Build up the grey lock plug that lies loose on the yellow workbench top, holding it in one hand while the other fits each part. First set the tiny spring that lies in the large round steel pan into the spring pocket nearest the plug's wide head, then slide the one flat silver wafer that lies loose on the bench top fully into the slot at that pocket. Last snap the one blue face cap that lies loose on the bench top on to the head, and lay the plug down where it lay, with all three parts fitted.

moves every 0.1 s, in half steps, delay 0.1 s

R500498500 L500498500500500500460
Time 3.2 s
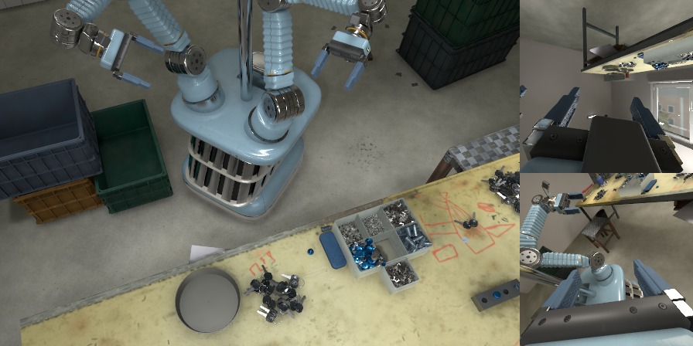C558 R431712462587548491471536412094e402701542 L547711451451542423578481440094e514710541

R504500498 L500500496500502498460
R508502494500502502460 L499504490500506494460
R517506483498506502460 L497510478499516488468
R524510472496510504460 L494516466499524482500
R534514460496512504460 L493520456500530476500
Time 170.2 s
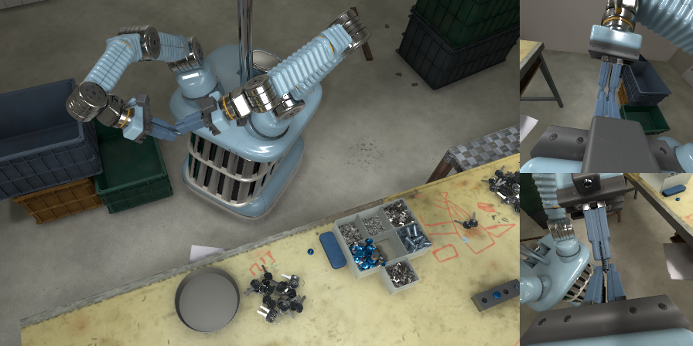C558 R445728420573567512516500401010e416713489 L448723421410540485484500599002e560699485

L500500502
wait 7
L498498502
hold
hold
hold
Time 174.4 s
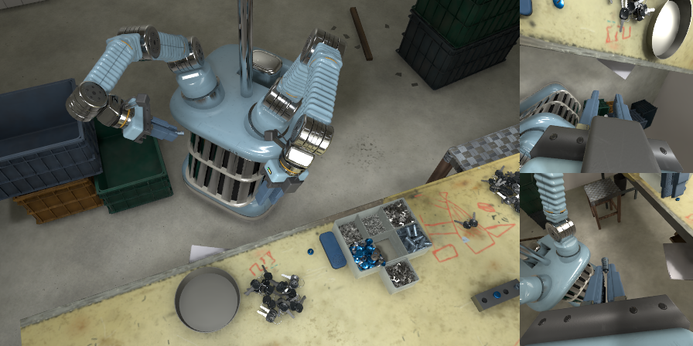C558 R445728420573567512516500401010e416713489 L505736375462591482418458462028e541696465

L550520465523454485500
L548520465523454485500
L546520465521454485500
L546520463519452483500
L546520463517452481500
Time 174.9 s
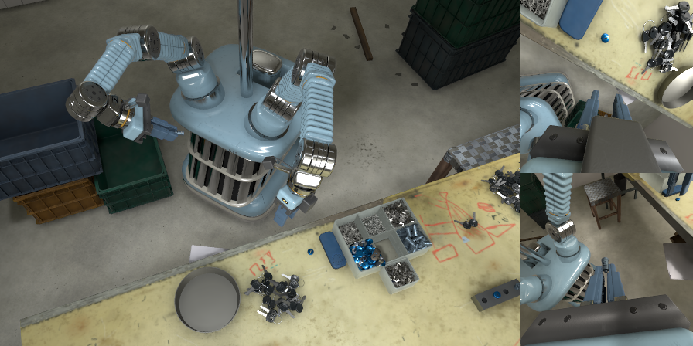C558 R445728420573567512516499401010e416712489 L517742366479597489435478427028e535701452

L546520465517452481500
L544522465517454483500
L542522467515458483500
L538524470511466485500
L533526476507478490500
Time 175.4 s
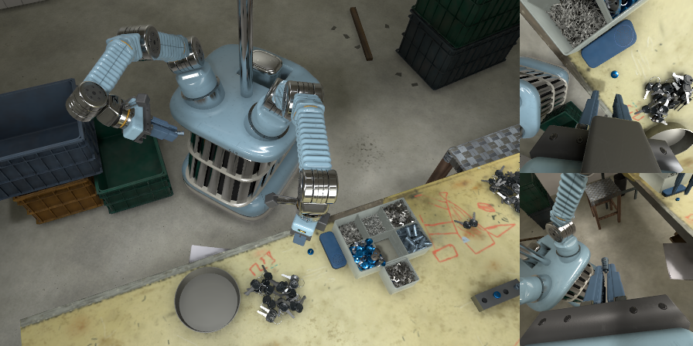C558 R445729420573567512516500401010e416712489 L528748357497600498466497406028e528711436

L527526480504490496500
L521526485
L515522489
L510514493498500500500
hold
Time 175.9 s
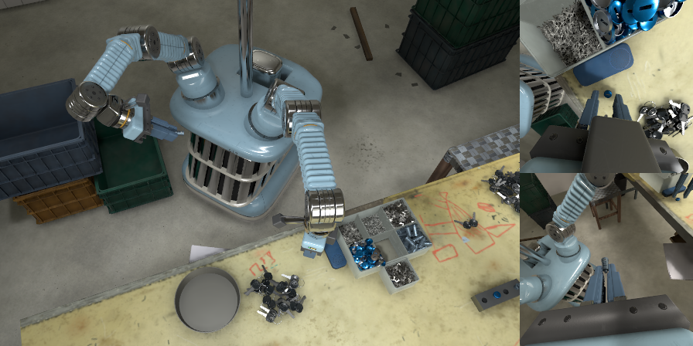C558 R445728420573567512516500401010e416712489 L533755352500600501472501404028e528719428

hold
hold
hold
L502502500500500500497
L506508500
L506512500
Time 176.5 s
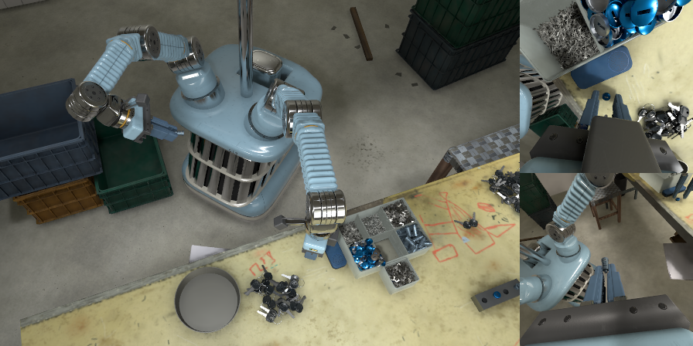C558 R445728420573567512516500401010e416712489 L534756351500600500473500404025e528719428

L504510502
L500504502
L500500502
hold
L500496502500500500497
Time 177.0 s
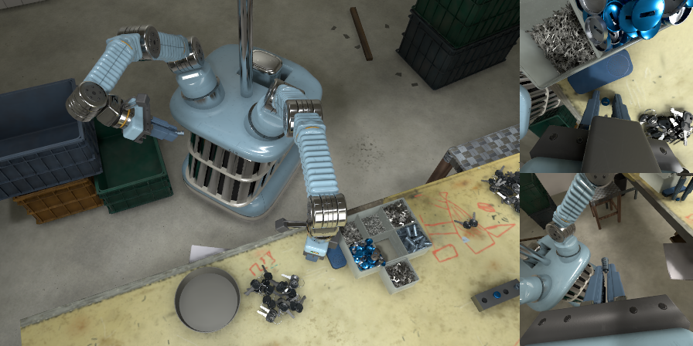C558 R445728420573567512516500401010e416712489 L535758351500600500473500404025e528719428

L498496502
hold
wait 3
L500496504500500498494
hold
L500496502500500500494
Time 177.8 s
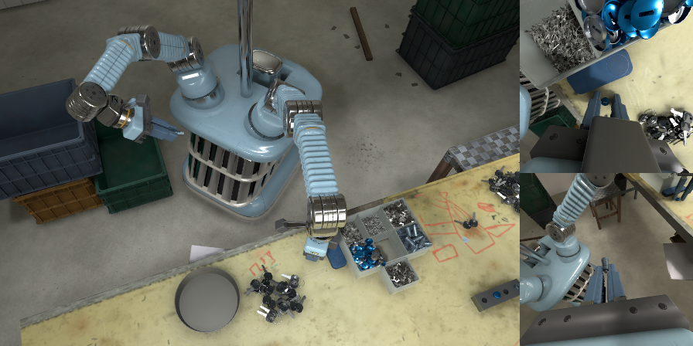C558 R445728420573567512516500401010e416712489 L535758351500600501473501404022e528719428

L500496502498500500494
hold
L498496504500500500495
L498496502500500500504
hold
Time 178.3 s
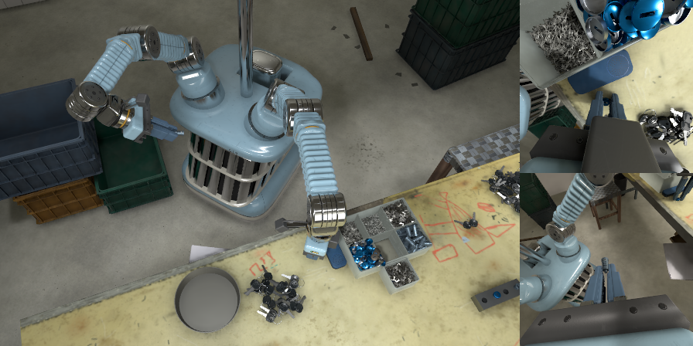C558 R445728420573567512516500401010e416712489 L535758351500600500473500404015e528719429

hold
hold
hold
L500492502
L498486504
L497478508
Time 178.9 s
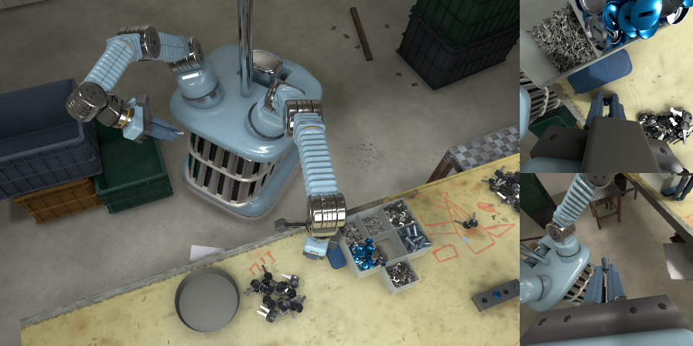C558 R445728420573567512516500401010e416712489 L535758351500600500473500404015e528719428

L495470512500500502500
L489468519498508506500
L482470525499516514500
L470474532497526522500
L464476534496532528500
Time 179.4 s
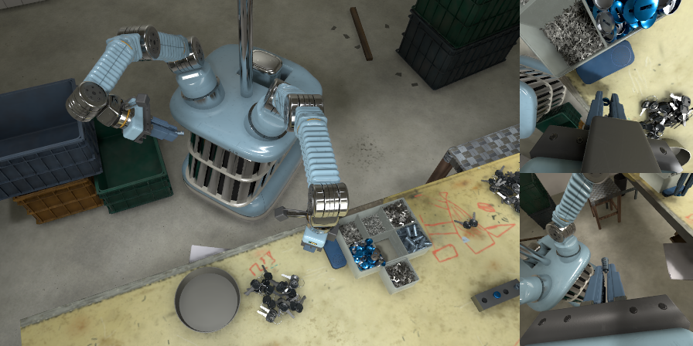C558 R445728420573567512516500401010e416712489 L532752354494600500466498406015e529716431

L462478536496536532500
L460478539496538534500
L460478539494538534500
L458478539492538535500
L458476541490534535500
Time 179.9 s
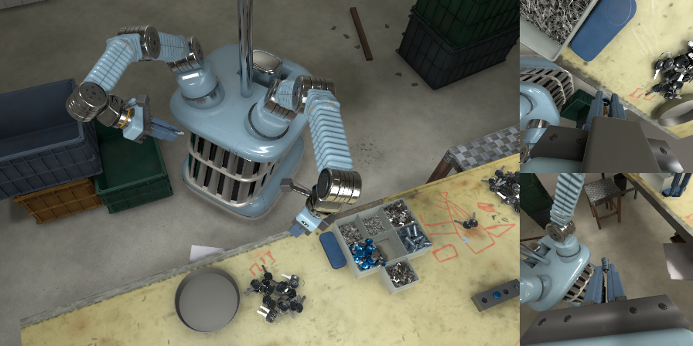C558 R445728420573567512516500401010e416712489 L523747363468595501442482421015e535709439

L456478541488532537500
L457476543488532539500
L456478541486532539500
L455476543486530539500
L455476543484526539500
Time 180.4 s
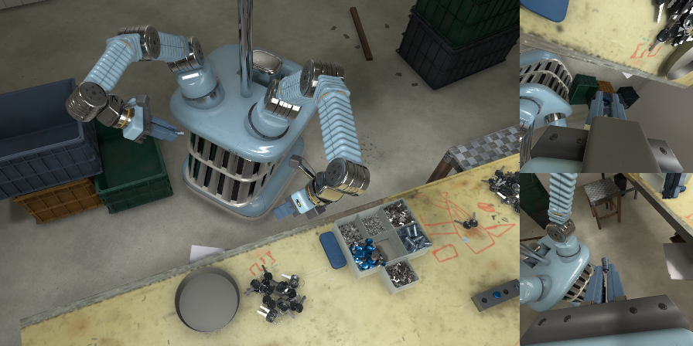C558 R445728420573567512516500401010e416713489 L512743372441581505433455442015e541704448

L453476545482524539500
L453478545481522541500
L451476547481520541500
L451476547481518543500
L447476551481514543500
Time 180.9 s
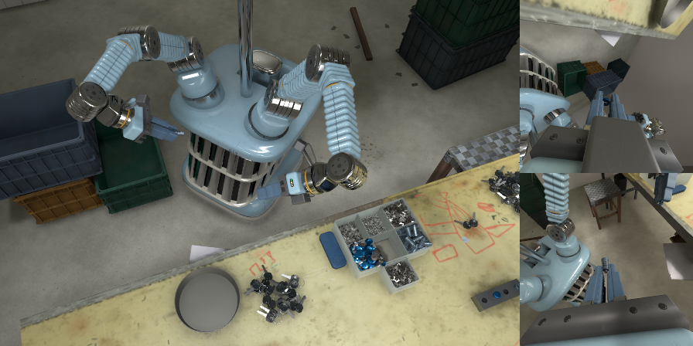C558 R445728420573567512516500401010e416713489 L501738383419558508444426463015e544700457

L447478553479512543500
L443478556477508544500
L442478558477504546500
L438478562477500546500
L434478566479496545500
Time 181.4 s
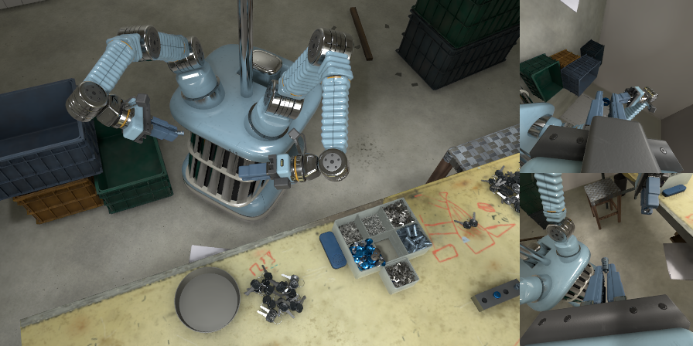C558 R445728420573567512516500401010e416713489 L488733395403525506474405482015e546697468

L428480571479490543500
L425482575481484541500
L419484579482480535500
L419486579484478529500
L426490567489478521500
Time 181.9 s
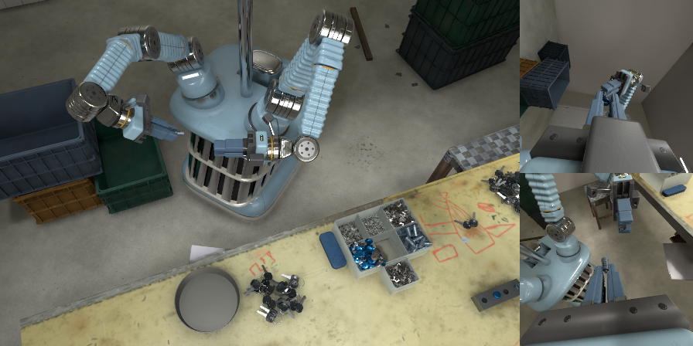C558 R445728420573567512516500401010e416713489 L470730413401492493508400497015e548694482

L435492550493482514500
L447494525
L456494509
L468494500
L478494499
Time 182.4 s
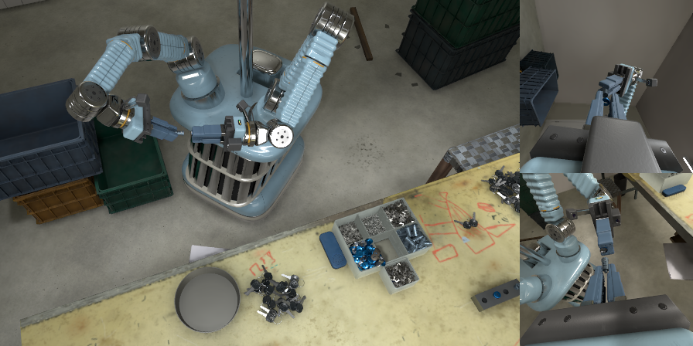C558 R445729420573567512516500401010e416713489 L456729420403483484517401503015e548694487

L486494501
L492496501
hold
hold
L500496502
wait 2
L498496502
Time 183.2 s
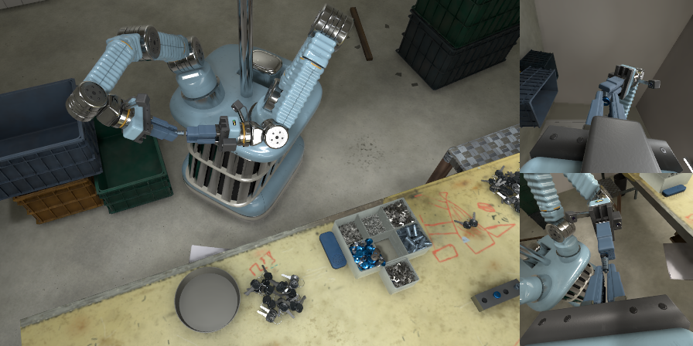C558 R445728420573567512516500401010e416713489 L453728420403483484517401503015e548694485

L494496502
L492496501
L492496501
L494496502
L494496502
L494496502
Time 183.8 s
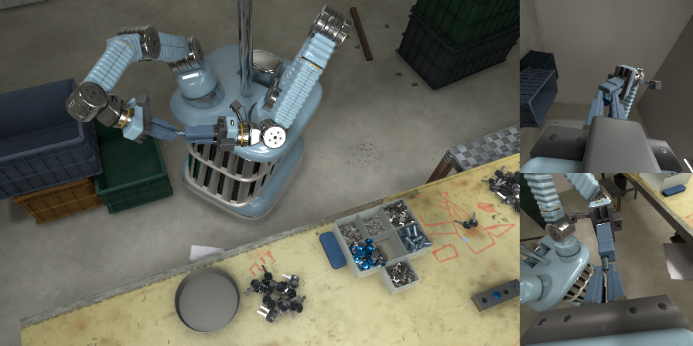C558 R445728420573567512516500401010e416713489 L452728420403483484517401503015e547694484

hold
L496496502
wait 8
L498498502
hold
hold
L496498502
hold
hold
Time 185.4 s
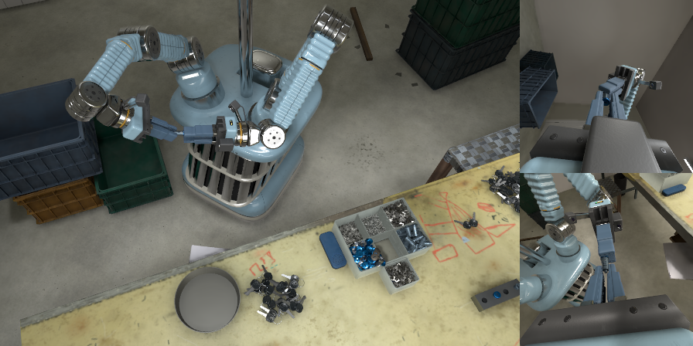C558 R445728420573567512516500401010e416713489 L451728420403483484517401503015e547694484

hold
hold
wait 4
L496496500
hold
L494496500
